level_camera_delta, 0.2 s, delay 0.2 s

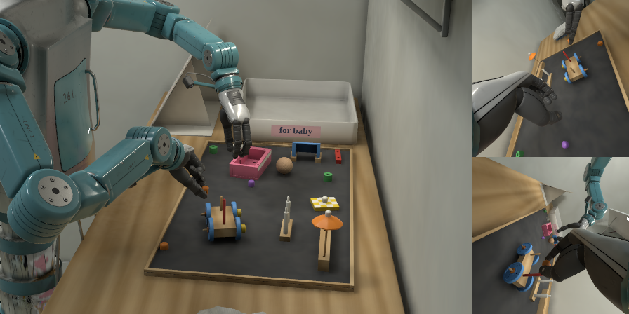R -62 663 1497, 54 83 16, 2 -20 98, 6, tips 16 31 124, 16 60 125, 7 44 66. L 4 658 1710, 0 100 0, -46 0 89, 27, tips 15 -26 125, 24 -67 125, 6 -68 126. Base. Camera 791, 0 37 93, 100 -1 0

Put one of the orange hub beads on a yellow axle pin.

R480544493479489486494t500505499i501495499m500500499 L500500500500500500501t500500500i500500500m500500500 B500500500
